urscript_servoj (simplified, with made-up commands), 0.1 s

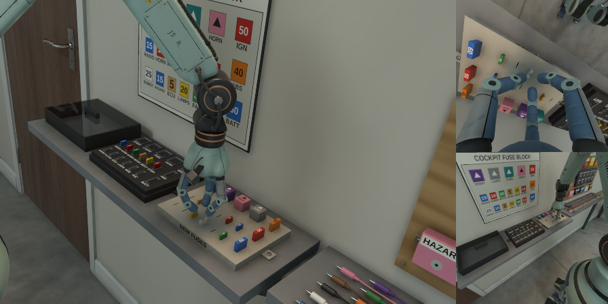R joints 44 30 106 8 39 -124, 336 -336 63, 0 0 -100, 27 96 0, 22, tips 0 -19 146, 16 10 146, -16 10 146. Torso joints 284. Base. Camera -297 -698 552, 80 40 -44, 49 -86 11
servoj([0.7636, 0.5273, 1.8537, 0.1482, 0.6739, -2.1724])
rq_move(216)
set_thumb([0.000, -0.019, 0.146])
set_index([0.016, 0.010, 0.146])
set_middle([-0.016, 0.010, 0.146])
set_torso([0.284])
set_base([0.000, 0.000, 0.0000])

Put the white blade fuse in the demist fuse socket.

servoj([0.7624, 0.5408, 1.8581, 0.1459, 0.6539, -2.1708])
rq_move(217)
set_middle([-0.015, 0.010, 0.146])
